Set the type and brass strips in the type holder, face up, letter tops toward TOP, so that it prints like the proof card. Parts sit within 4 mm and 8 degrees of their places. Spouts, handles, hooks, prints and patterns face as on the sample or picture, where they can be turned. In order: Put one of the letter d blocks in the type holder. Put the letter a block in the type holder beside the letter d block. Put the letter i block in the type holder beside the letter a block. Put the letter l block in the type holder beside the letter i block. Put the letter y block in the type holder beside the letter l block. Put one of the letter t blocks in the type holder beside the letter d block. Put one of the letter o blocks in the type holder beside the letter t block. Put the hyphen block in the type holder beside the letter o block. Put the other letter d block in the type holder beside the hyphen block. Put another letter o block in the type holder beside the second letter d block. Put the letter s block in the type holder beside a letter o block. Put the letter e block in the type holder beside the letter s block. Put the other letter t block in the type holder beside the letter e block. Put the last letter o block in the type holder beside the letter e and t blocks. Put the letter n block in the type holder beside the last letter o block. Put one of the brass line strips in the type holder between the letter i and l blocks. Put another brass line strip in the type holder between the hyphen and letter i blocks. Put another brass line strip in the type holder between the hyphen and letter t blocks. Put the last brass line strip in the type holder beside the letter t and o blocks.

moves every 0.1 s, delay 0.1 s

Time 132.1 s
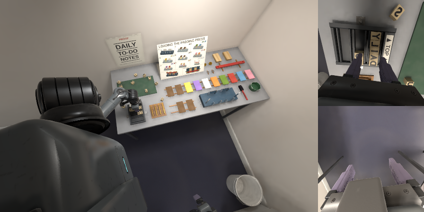C568 R553703181500600500541500409094e480650138 L455734335496600500491500600046e411648272 E566569

L492497560500519506500
L493496560500519505500
L492494561501519505500
L492492560502519506500
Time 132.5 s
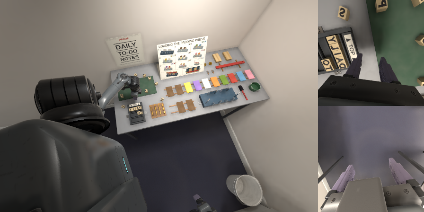C568 R553703181500600500541500409094e480650138 L452733361488599502519500598046e416648297 E566569

L493490560502519506500
L494488561503519505500
L493485561503519504500
L493483559503519504500
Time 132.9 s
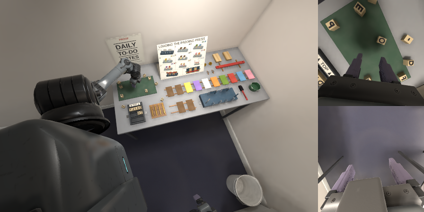C568 R553703181500600500540500409094e480650138 L449729388482598509547500588046e418639320 E566569

L494481554503517504500
L496482547503515503500
L497487533503511502500
L498491519502506501500
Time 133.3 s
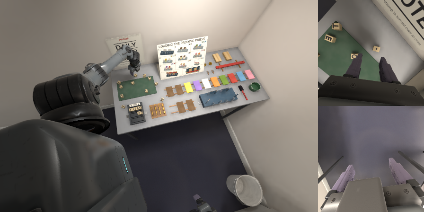C568 R553703181500600500541500409094e480650138 L446721412480596518568500573046e423628336 E566569

L499496507501503501500
L500499502
hold
hold
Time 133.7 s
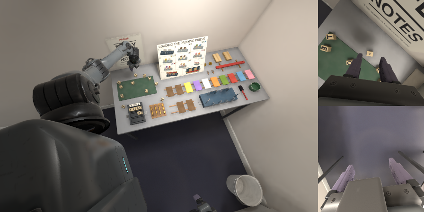C568 R553703181500600500540500409094e480650138 L446718418479595522573500568046e424625339 E566569

hold
hold
R500502500 L500502500e501505498
R500509500e500508500 L500509500e501511498
R500517500e499516501 L500517500e501517499
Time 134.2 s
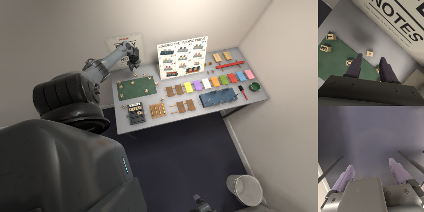C568 R553703181500600500541500409094e480650138 L446719418479595522573500569046e424626338 E566569

R500523500e498521503 L500523500e501521500
R500525500e497522504 L500525500e502522500
R500523500e498521503 L500523500e501521500
R500520500e501520499 L500519500e500520500
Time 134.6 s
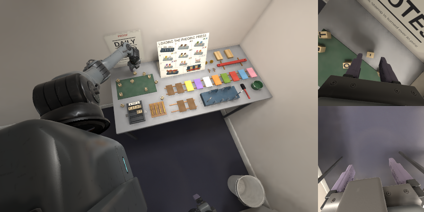C568 R553705181500600500541500409094e479650140 L446720417479595521573500569046e425626338 E566569

R500513500e504518492 L500512501e497519500
Re504510493 L500505500
hold
R500500500
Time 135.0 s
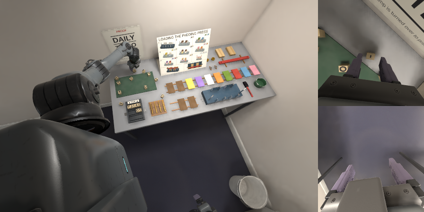C568 R553703181500600500540500409094e480650138 L446718417479595522573500569046e424626338 E566569

hold
hold
L499505501500500500490
L498509503
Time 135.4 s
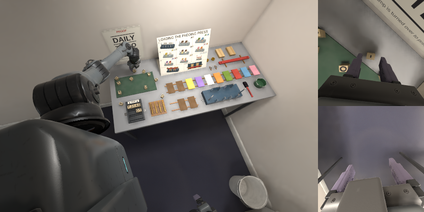C568 R553703181500600500540500409094e480650138 L446719417479595522573500569046e424626338 E566569

L497512504500501499500
L496513504
L496513503
L498512503500500500500
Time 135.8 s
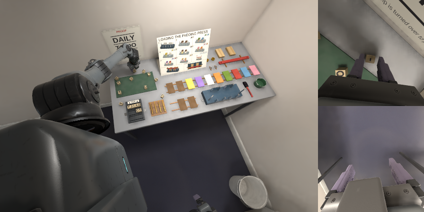C568 R553703181500600500540500409094e480650138 L444724419480596522573500568036e427626339 E566569

L499508502
L500504501
L499502500
hold
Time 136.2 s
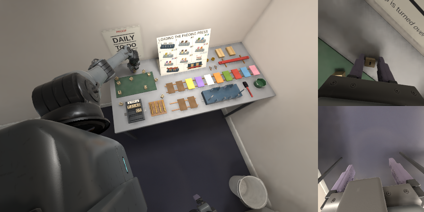C568 R553703181500600500540500409094e480650138 L444727420480596521573500568036e430626340 E566569

hold
L500500500500500500478
hold
hold
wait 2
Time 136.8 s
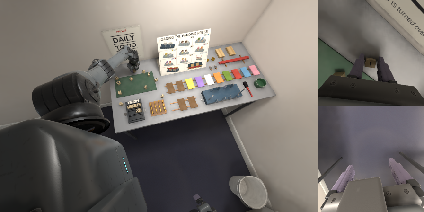C568 R553703181500600500540500409094e480650138 L443727420480596521573500568034e430626340 E566569

hold
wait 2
R500498500 L500497500
R500491500e500491500 L500491500e500491500
R500484500e500483501 L500484500e502483500
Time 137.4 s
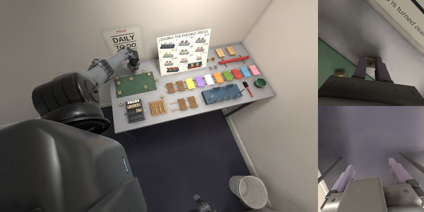C568 R553703181500600500540500409094e480650138 L444727420480596522573500568025e430626340 E566569

R501481500e499480502 L500481500e502480500
R500485501e499484502 L500485500e501484500
R500492500e500491501 L500492499e501491500
hold
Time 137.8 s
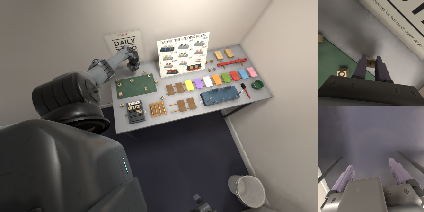C568 R553703181500600500540500409094e480650138 L443727420480596521573500568025e430626340 E566569

hold
hold
L500500501
hold
